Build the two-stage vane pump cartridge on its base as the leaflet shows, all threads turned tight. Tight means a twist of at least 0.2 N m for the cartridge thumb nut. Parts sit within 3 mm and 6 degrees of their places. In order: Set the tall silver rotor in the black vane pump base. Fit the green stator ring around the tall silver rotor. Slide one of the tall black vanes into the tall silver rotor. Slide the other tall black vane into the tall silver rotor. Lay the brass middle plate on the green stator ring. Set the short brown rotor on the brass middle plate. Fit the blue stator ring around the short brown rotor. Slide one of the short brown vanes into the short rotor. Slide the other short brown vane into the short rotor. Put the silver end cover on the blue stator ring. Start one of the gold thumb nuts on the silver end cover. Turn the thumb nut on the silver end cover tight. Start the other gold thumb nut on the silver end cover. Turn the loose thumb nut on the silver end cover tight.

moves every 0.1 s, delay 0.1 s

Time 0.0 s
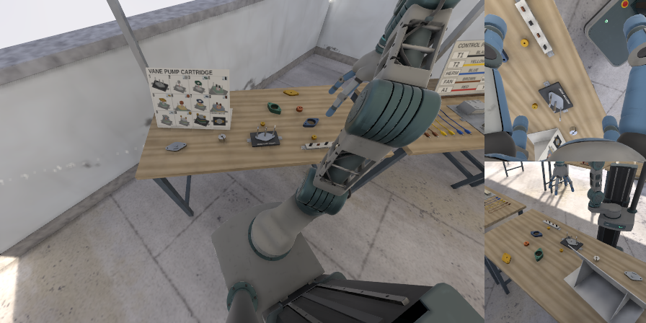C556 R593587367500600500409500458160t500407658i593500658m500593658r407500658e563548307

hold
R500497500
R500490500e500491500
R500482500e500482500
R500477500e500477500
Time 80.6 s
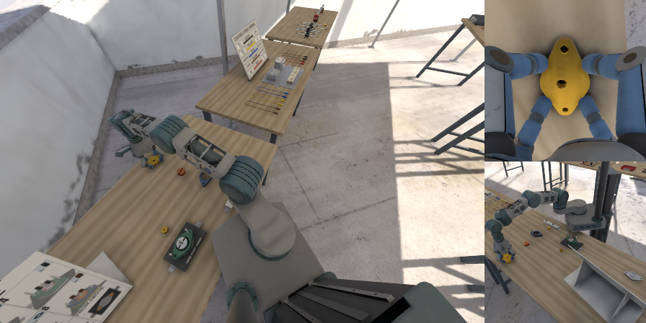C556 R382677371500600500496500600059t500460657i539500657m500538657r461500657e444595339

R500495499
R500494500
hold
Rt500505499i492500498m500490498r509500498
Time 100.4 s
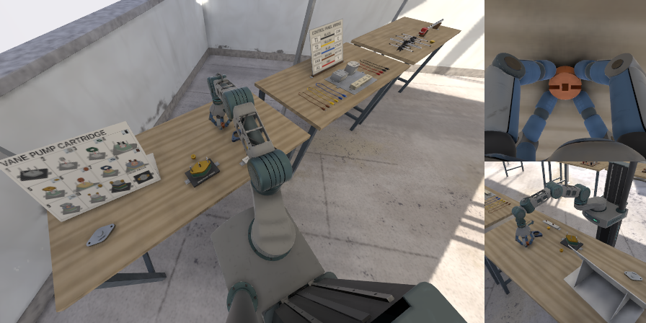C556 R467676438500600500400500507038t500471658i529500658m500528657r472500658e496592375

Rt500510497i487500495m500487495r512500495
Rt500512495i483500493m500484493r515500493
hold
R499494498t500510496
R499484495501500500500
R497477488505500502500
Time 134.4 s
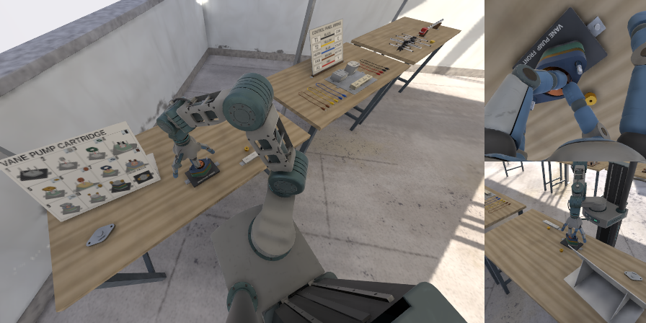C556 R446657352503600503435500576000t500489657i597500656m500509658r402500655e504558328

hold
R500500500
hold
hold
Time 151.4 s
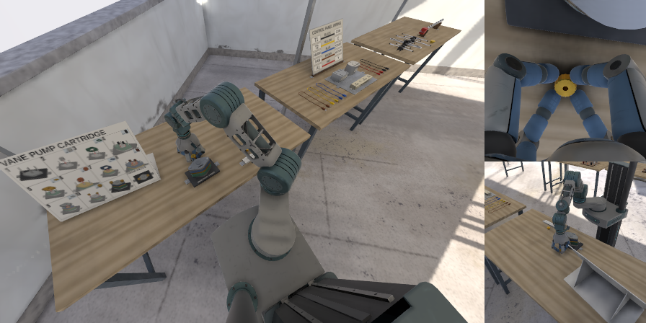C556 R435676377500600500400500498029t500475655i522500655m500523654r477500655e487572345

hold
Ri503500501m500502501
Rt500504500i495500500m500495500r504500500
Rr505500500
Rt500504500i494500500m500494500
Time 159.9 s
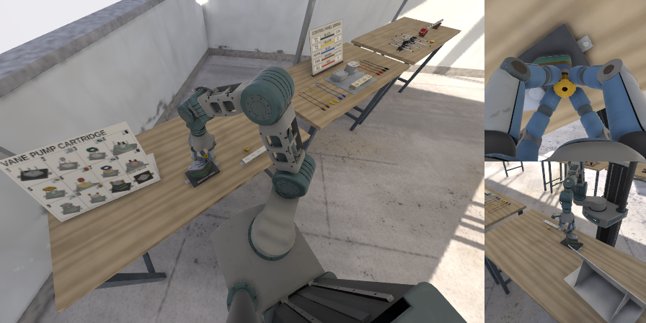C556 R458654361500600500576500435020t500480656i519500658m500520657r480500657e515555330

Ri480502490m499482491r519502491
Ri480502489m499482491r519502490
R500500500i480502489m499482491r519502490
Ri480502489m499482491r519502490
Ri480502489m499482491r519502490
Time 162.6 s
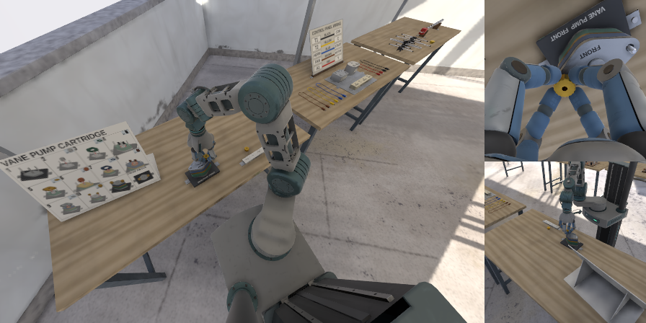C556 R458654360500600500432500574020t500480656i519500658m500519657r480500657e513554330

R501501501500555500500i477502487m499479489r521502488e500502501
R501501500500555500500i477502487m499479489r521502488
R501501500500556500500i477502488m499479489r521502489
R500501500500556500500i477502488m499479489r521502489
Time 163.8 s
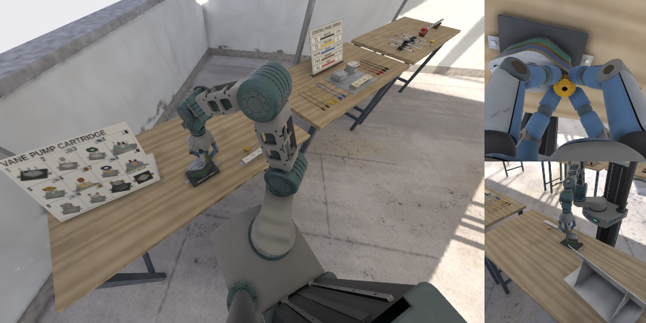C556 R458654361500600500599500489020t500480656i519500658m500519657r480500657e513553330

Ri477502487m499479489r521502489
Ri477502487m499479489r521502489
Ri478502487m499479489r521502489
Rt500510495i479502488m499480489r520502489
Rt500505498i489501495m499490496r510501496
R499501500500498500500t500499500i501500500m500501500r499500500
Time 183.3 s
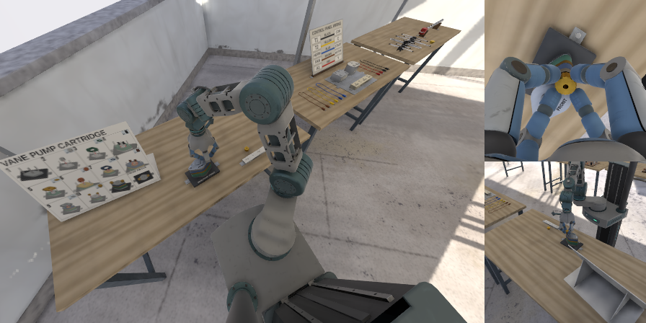C556 R458654360500600500521500402022t500480657i521500657m500521657r480500657e514554330

R500500500500555500500t500512494r519500490
R501499500500555500500
R500500500500555500500
R500500500500555500500
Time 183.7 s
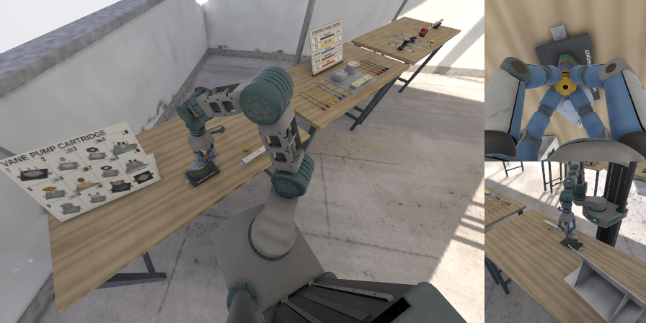C556 R459654360500600500444500417020t500480656i520500657m500520656r481500657e514555330

R500499500500555500500
R500500500500555500500
R500500500500555500500
R500499500500555500500
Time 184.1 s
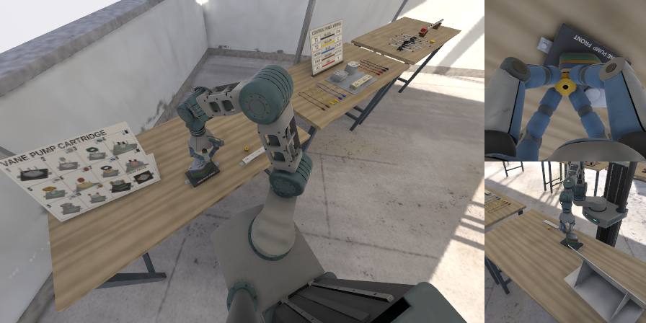C556 R458654360500600500402500482020t500480656i520500657m500520656r481500657e514554330

R500500500500555500500
R500500500500555500500
R500499500500555500500e502502500
R500500500500555500500
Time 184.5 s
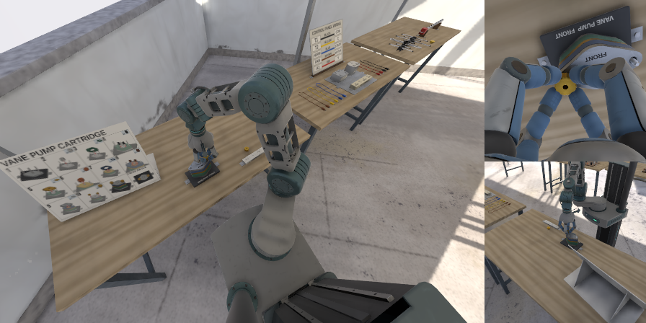C556 R458654360501600500419501559020t500480656i520500657m500520656r481500657e514554330

R500500500500555501500
R500500500500555500500
R500499500500555500500
R500500500500555500500
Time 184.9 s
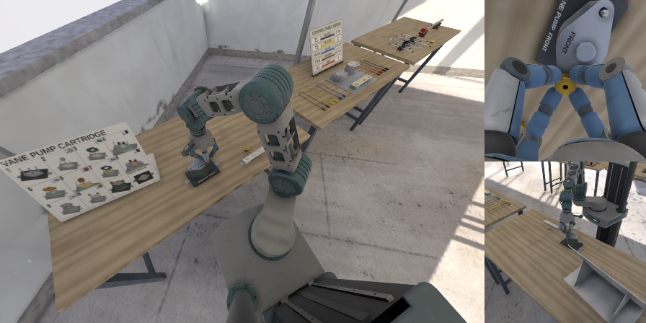C556 R458654360500600500486500599020t500480656i520500657m500520656r481500657e514554330

R500500500500555500500
R500499501500556500500
R500500501500556500500
R500500501500555500500
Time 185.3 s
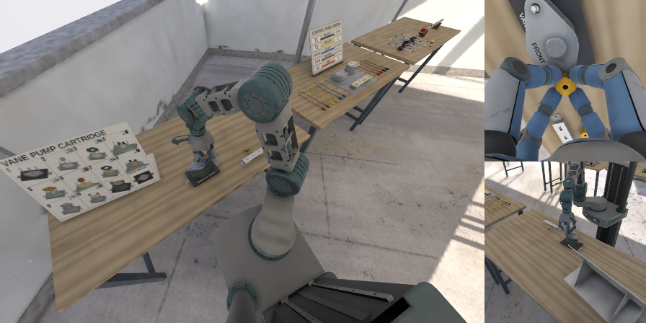C556 R458654360500600500554500584020t500480656i520500657m500520656r481500657e513553330

R500500500500555500500e501501500
R500500501501555500500
R500499501501555500500
R500500501500551500500
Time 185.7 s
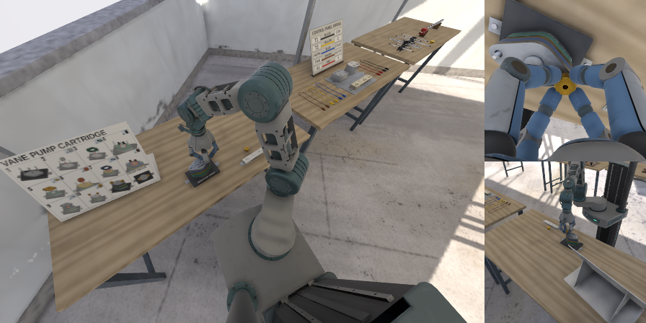C556 R458654360500600500598500520020t500480656i520500657m500520656r481500657e513553330

R500500501500533500500
R500499501500513500500
hold
hold
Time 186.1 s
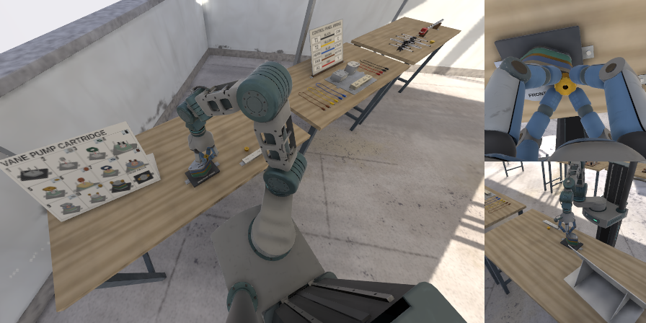C556 R458654360500600500596499471020t500480656i520500657m500520656r480500657e513553330

R500500501500498500500t500508496i485500492m501486493r514500492
R500500501500496500500t500503499i495500498m500495498r505500498
R501499501500487500500t500499500i501500500m500501500r499500500
R500499500500475500500t500497500i503500500m500503500r497500500
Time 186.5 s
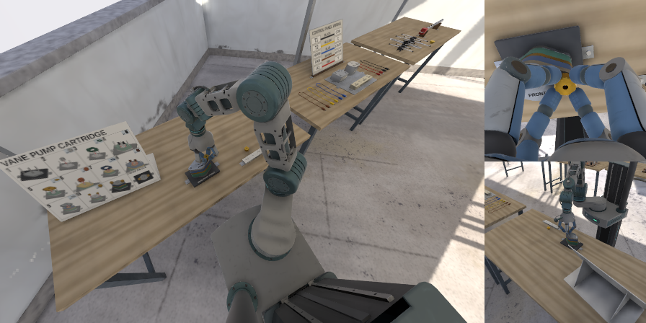C556 R458654360500600500597499475022t500480656i520500657m500521657r480500657e513553330

R500500500500460500500t500496500i504500500m500504500r497500500
R500500500500447500500
R500500500500441500500
R501500500500441500500i502500500r498500500
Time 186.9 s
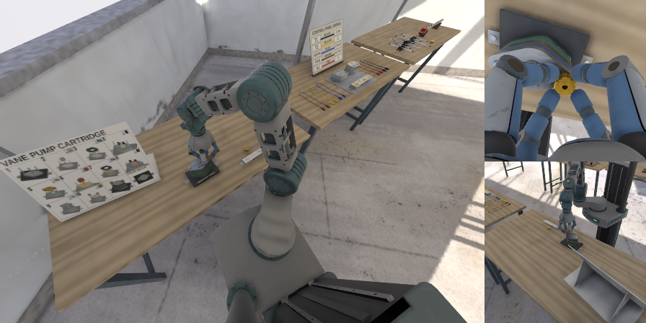C556 R458654360500600500593500536029t500476657i524500657m500524657r476500657e513553330

R501500500500441500500t500499500m500501500r498500500
R500500500500441500500i502500500m500501500r498500500e503503500
R500500500500440500500t500498500m500502500r498500500
R501500500499440500500t500499501
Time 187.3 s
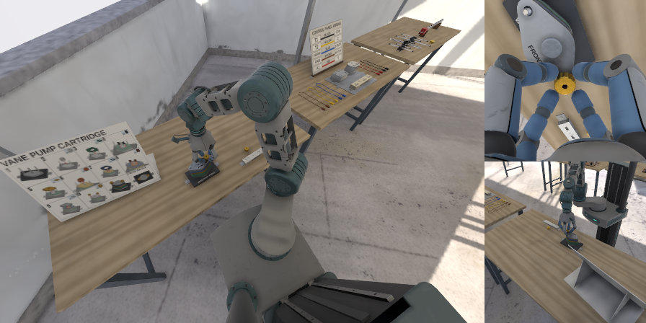C556 R458654360500600500533500594031t500475657i526500657m500525657r475500657e514554330

R500500500499441500500t500499501
R500500501500441500500
R500500500500441500500
R500500500500441500500m500500501
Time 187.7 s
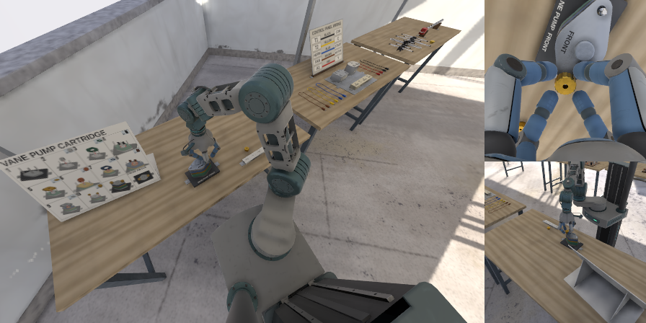C556 R459654361500600500449500586034t500473658i527500657m500527657r473500657e514554330

R500500500500441500500
R500500500500440500500
R500499500500440500500
R500500500500441500500e502504500
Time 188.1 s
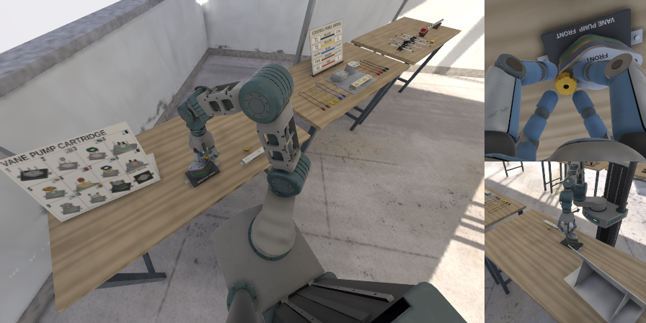C556 R459654361500600500404500527034t500473658i527500657m500527658r473500657e514554330

R500500500500441500500
R500500500500441500500
R499500500501440500500
R499500500501440500500
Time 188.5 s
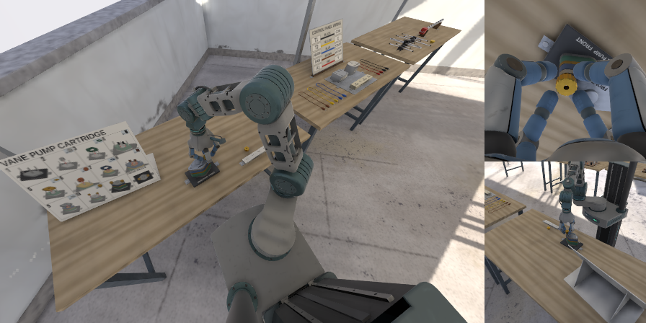C556 R459654361500600499423500436034t500473658i527500657m500527658r473500657e514554330

R500499499500441500500
R500500499500441500500
R500500500500441500500
R501500500500441500500
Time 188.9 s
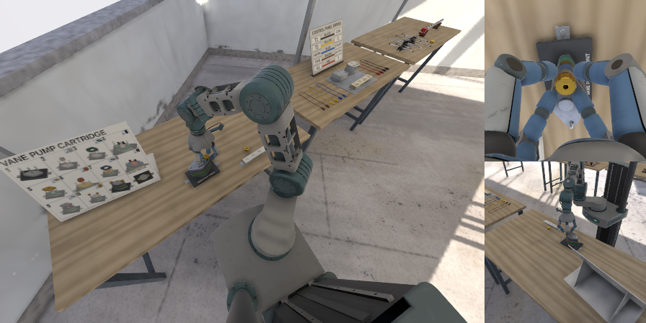C556 R458653360500600500500500400034t500473658i527500657m500527658r473500657e514554330

R500500500500441500500
R500500500500444500500
R500500500500464500500
hold
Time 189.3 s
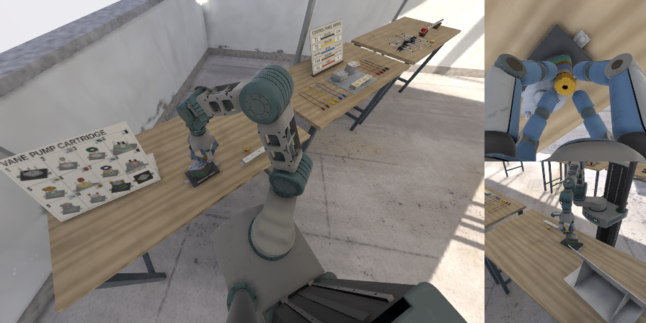C556 R458653360500600500572499431034t500473658i527500657m500527658r473500657e514554330

hold
hold
R500500500500501500500t500505500i496500501m500494500r504500501
R500500500500502500500
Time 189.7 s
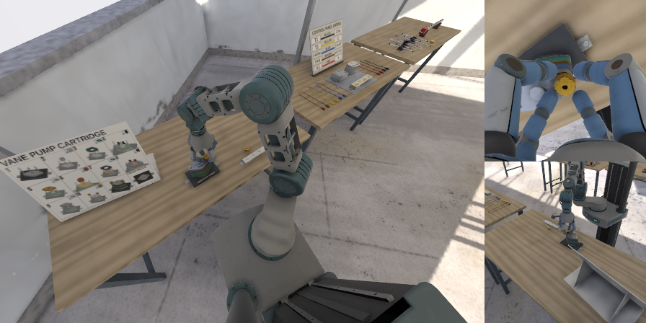C556 R458653360500600500575500434033t500474658i526500657m500526658r474500657e514554330

R500500500500505500500t500505500i496500500m500494500r505500500
R500500500500507500500t500505500i494500500m500494500r506500500
R500500500500512500500t500505500i494500500m500499500r506500500
R500500500500520500500t500500499m500499499r501500500e502503500
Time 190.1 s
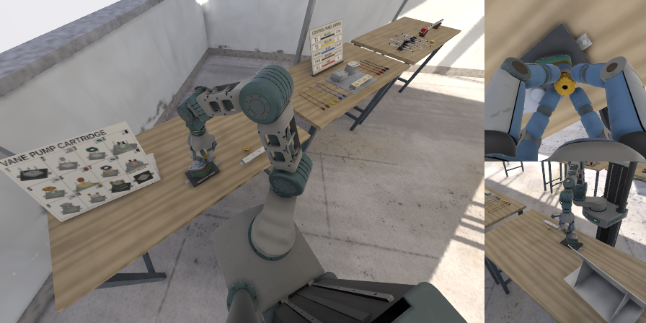C556 R458653360500600500567500426023t500479658i521500658m500521659r478500658e514554330

R501500500500534500500t500504498i495500498m500492497r506500497
R501500500500547500500t500509495i487500493m500483492r514500493
R500500500500554500500t500515493i481500488m500477488r522500488
R500500500500555500500t500515492i480500488m500477487r523500487
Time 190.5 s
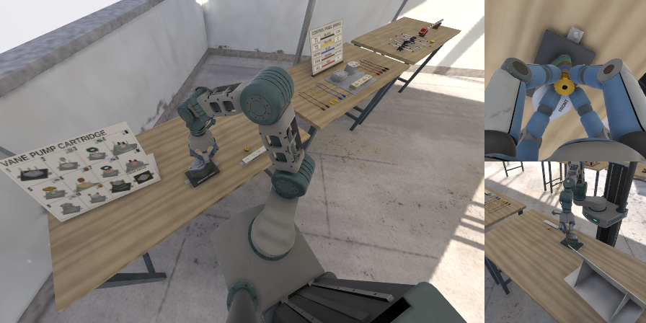C556 R459654360500600500512500401021t500480657i519500658m500520658r479500658e515555330

R500500500500555500500t500514493m500477488
R500499501500555500500r522500488
R500499501500556500500
R500499501500556500500
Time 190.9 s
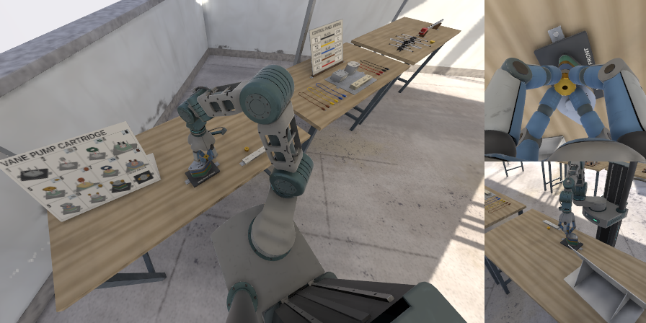C556 R459654360500600500437500423020t500481657i519500657m500520658r480500657e514554330

R500499501500555500500e501502500
R500499501500555500500
R500499501500555500500
R500499501500555499500
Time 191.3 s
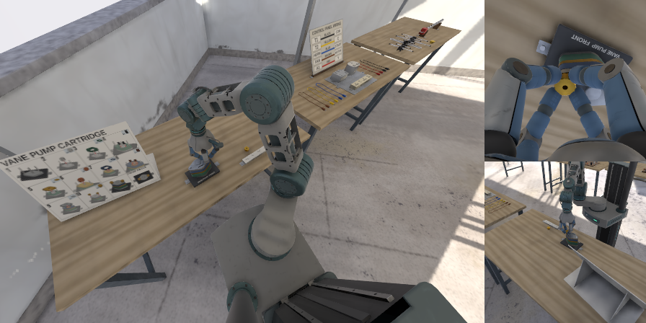C556 R459654360500600500400500492020t500481657i519500657m500520658r480500657e514554330

R500499501500556500500
R500499501500556500500
R500499501500555500500
R500499501500555500500
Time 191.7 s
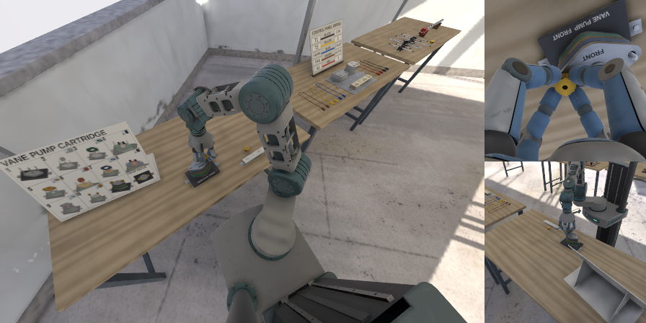C556 R458654360500600500419500558020t500480657i519500657m500520658r480500657e514554330

R501499501500556500500
R501499501500556500500e502501500
R501499501500555500500
R501499501500555500500
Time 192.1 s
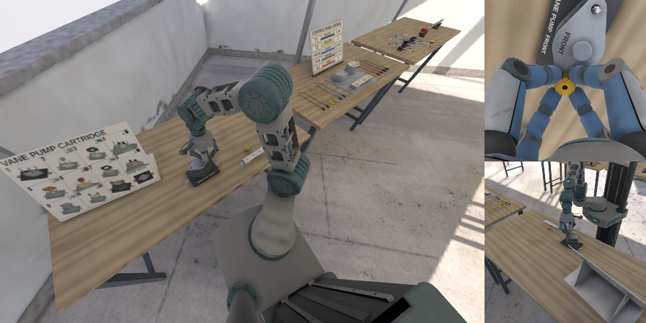C556 R458654360500600500496500600020t500480657i519500657m500520658r480500657e514554330

R501499501500556500500
R501499500500556500500
R501499500500556500500
R501499500500556500500
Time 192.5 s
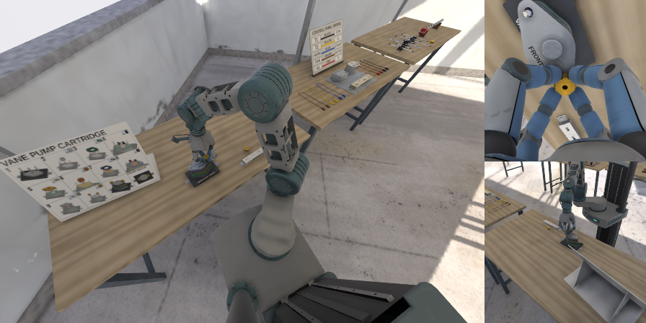C556 R458654360500600500569500573020t500480657i519500657m500520658r480500658e513553330

R501499500500556500500
R500500500500553500500e501501500
R500500500500541500500
R500500500500528500500
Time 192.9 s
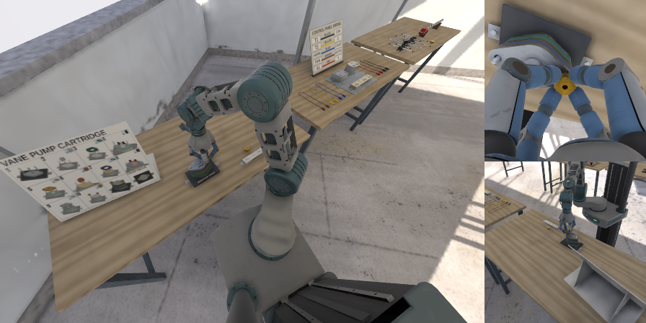C556 R458654360500600500599500515020t500480657i520500657m500520658r480500657e513553330

R500500500500498500500
hold
hold
hold
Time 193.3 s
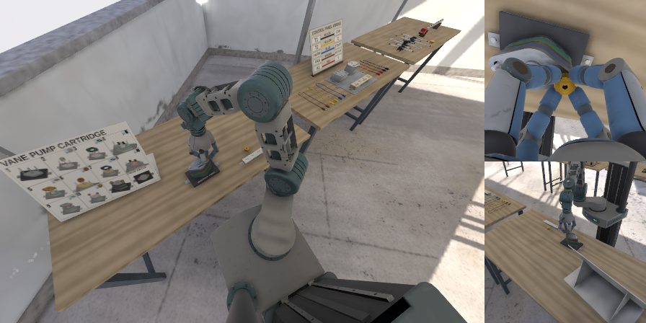C556 R458654360500600500599500512020t500480657i520500657m500520658r480500657e513553330

hold
R500500500500504500500
R500500500500507500500
R500500500500508500500
R500500500500507500500
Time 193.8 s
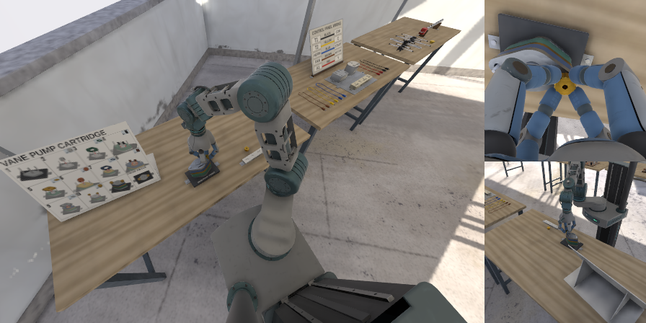C556 R458654360500600500600500506020t500480657i520500657m500520658r480500657e513553330

hold
hold
R500500500500502500500t500510496i484500492m499483492r516500492
Rt500503499i495500498m500494498r506500498
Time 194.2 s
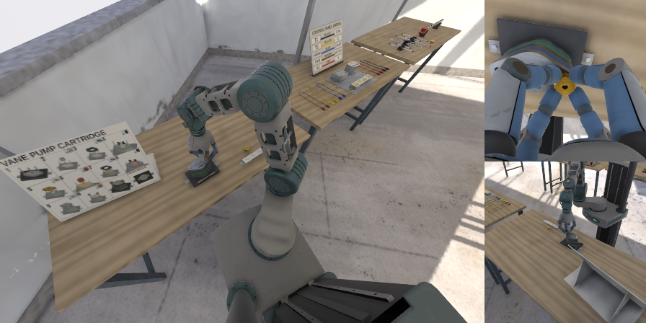C556 R458654360500600500600500502020t500480657i520500657m500520658r480500657e513553330

Rt500499500i501500500m500501500r499500500
Rt500497500i503500500m500503500r497500500
Rt500495499i505500499m500505499r495500499
Rt500491500i509500500m500510499r491500500
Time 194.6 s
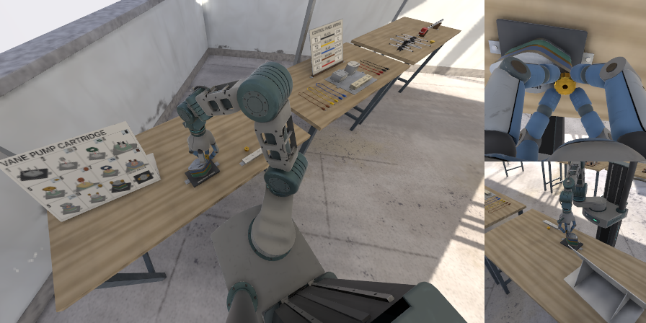C556 R458654360500600500600500501026t500478657i522500658m500522658r478500658e513553330

Rt500493500i507500500m500508499r493500500
Rt500496500m500505499
R500498500i501500500m500501500r499500500
R500490500500499500500
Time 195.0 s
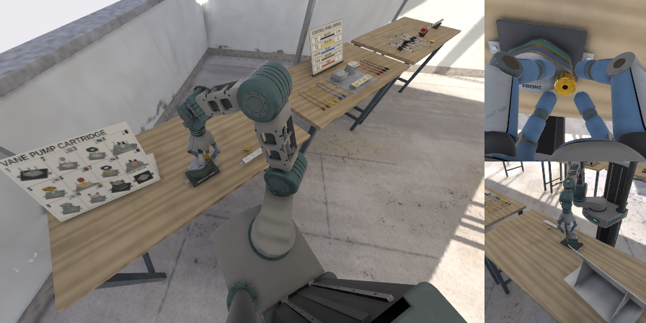C556 R458654360500600500600500501040t500470657i530500657m500530657r470500658e513553330

R502482501501497501500
R509482505504488502500
R518487508508478504500
R524493510514469505500
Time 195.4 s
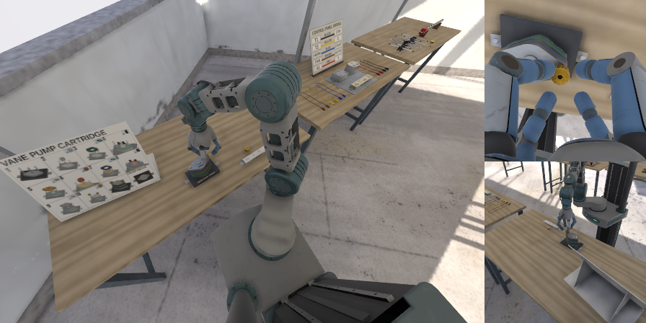C556 R462647362496600505598503518040t500470657i530500657m500530658r470500658e521551326

R528498511520464505500
R527501511523462502500
R525503510525462499500
R523504510525463494500
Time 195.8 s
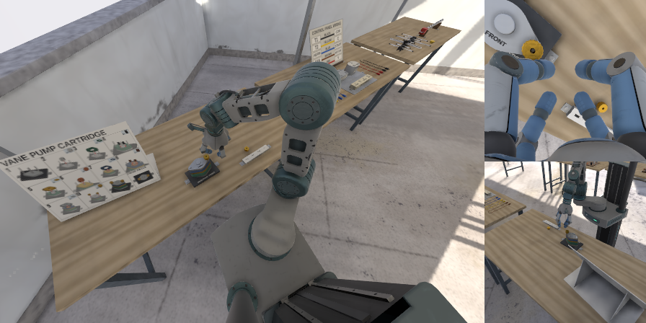C556 R472647368483594531575493566040t500470657i529500657m500530658r471500658e537548317

R523505510524463490500
R522505510521462484500e513502489
R522506510518462480500e508503491
R522506510514463477500e504502494
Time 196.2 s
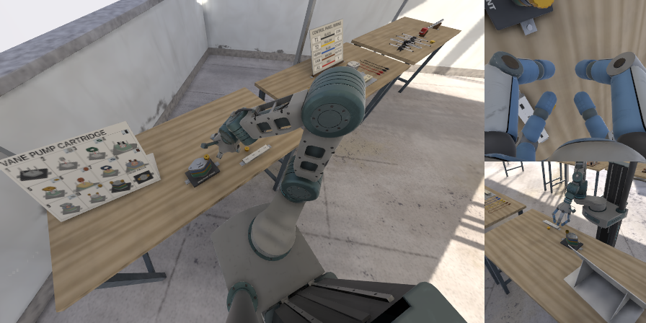C556 R482649373478585548526458587040t500470657i529500657m500530658r471500658e543548313

R520507512510463475500e503501498
R521508512507463473500
R523507511504463473500
R522508511501462473500
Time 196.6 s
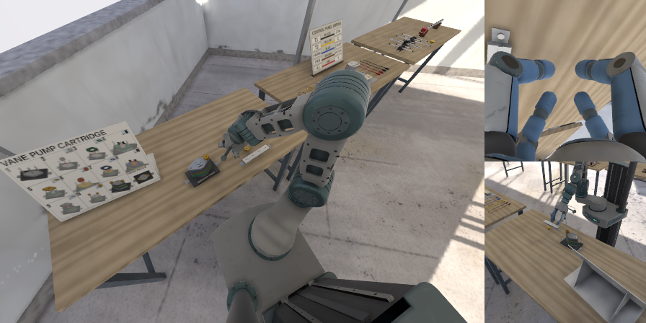C556 R491652378484587547461450578040t500470657i529500657m500530658r471500658e544549313

R522509513498462474500
R522511513495462476500
R523512513494462478500
R522514512494466482500
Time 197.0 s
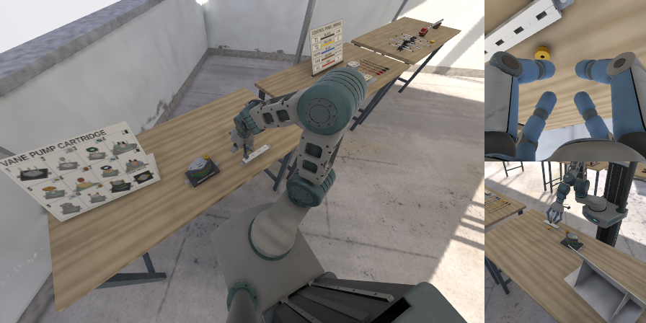C556 R501657383492593536413476543040t500470657i529500657m500530658r471500658e542549318

R519514510495471487500
R513514507497479492500
R508512504498486495500
R504507502499493497500
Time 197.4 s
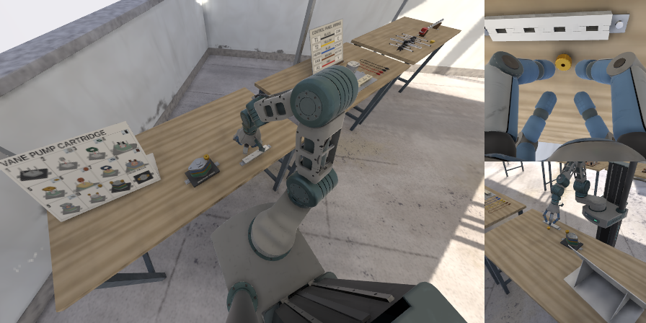C556 R507662386495595529402490515040t500470657i529500657m500530658r471500658e541551323

hold
R500500500
hold
hold
R499504505493500499500
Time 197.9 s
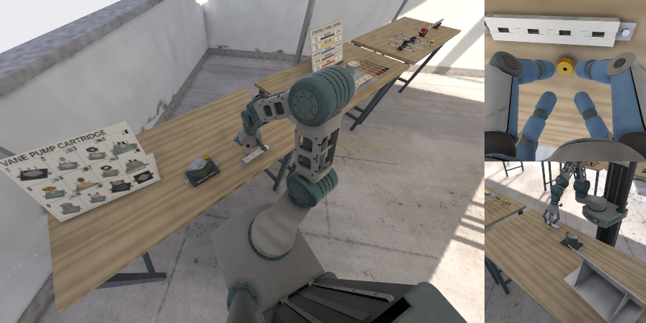C556 R507663386495596529401492511040t500470657i529500657m500530658r471500658e540551324

R498509510485500498500
R497515514481499497500
R497519512481499497500
R499520507488500498500
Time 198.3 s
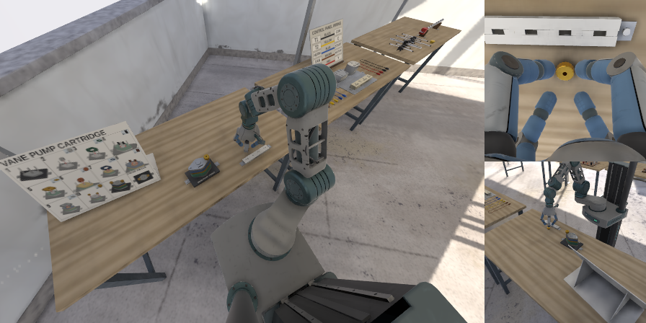C556 R507668389499600508401498511040t500470657i529500657m500530658r471500658e536555334

R500520503
R500516500500500500500e497509508
R500511500e499506504
R500506501e500504502
